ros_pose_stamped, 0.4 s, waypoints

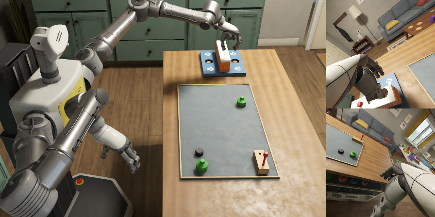R 378 -218 196, 0 0 -100, 98 -21 0, 104, tips 9 -10 133, 25 112 135, 7 113 135, -11 113 131. L 689 651 172, 1 1 -100, -94 -34 -2, 39, tips 14 -23 134, 26 -78 135, 7 -78 135, -11 -43 71. Base. Camera 699 -944 1052, -17 75 -63, 98 21 -2
right_pose: {position: {x: 0.3784, y: -0.2179, z: 0.1959}, orientation: {x: -0.777, y: -0.629, z: 0.002, w: 0.000}}
right_gripper: {position: 0.1037}
right_thumb: {thumb_x: 0.0088, thumb_y: -0.0100, thumb_z: 0.1331}
right_index: {index_x: 0.0249, index_y: 0.1123, index_z: 0.1349}
right_middle: {middle_x: 0.0065, middle_y: 0.1127, middle_z: 0.1353}
right_ring: {ring_x: -0.0114, ring_y: 0.1131, ring_z: 0.1313}
left_pose: {position: {x: 0.6894, y: 0.6512, z: 0.1723}, orientation: {x: -0.820, y: 0.573, z: -0.003, w: 0.007}}
left_gripper: {position: 0.0387}
left_thumb: {thumb_x: 0.0141, thumb_y: -0.0232, thumb_z: 0.1341}
left_index: {index_x: 0.0259, index_y: -0.0778, index_z: 0.1354}
left_middle: {middle_x: 0.0068, middle_y: -0.0784, middle_z: 0.1348}
left_ring: {ring_x: -0.0106, ring_y: -0.0433, ring_z: 0.0713}
base: {forward: 0.0000, left: 0.0000, turn_left: 0.000}

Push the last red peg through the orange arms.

right_pose: {position: {x: 0.3783, y: -0.2182, z: 0.1959}, orientation: {x: -0.777, y: -0.629, z: 0.002, w: 0.001}}
right_thumb: {thumb_x: 0.0088, thumb_y: -0.0099, thumb_z: 0.1331}
right_index: {index_x: 0.0249, index_y: 0.1122, index_z: 0.1349}
right_ring: {ring_x: -0.0114, ring_y: 0.1130, ring_z: 0.1314}
left_pose: {position: {x: 0.7320, y: 0.5004, z: 0.1700}, orientation: {x: -0.819, y: 0.573, z: -0.004, w: 0.002}}
left_thumb: {thumb_x: 0.0140, thumb_y: -0.0229, thumb_z: 0.1341}
left_index: {index_x: 0.0259, index_y: -0.0777, index_z: 0.1354}
left_middle: {middle_x: 0.0068, middle_y: -0.0777, middle_z: 0.1348}
left_ring: {ring_x: -0.0106, ring_y: -0.0433, ring_z: 0.0714}
